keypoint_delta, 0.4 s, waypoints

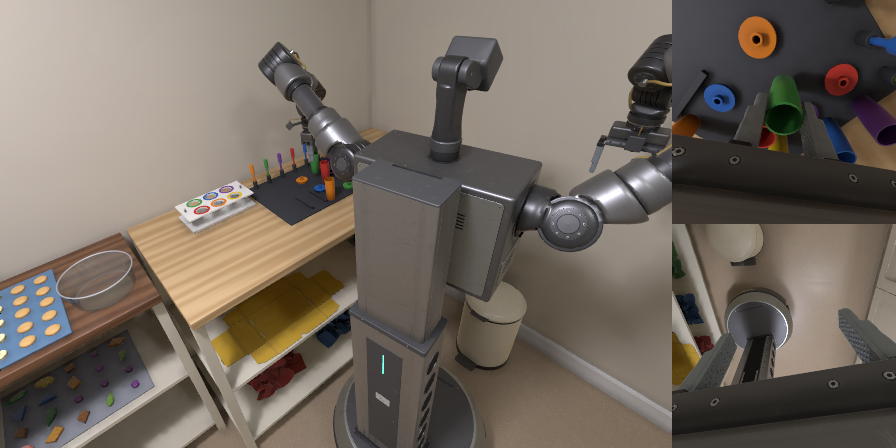R 687 482 811, 0 100 0, 78 0 -63, 110. L -134 646 1364, 0 100 0, 31 0 95, 35. Base. Camera 754, -4 59 81, 100 7 0

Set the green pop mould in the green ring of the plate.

R499500500 L419471456495501494504500503 B500500500
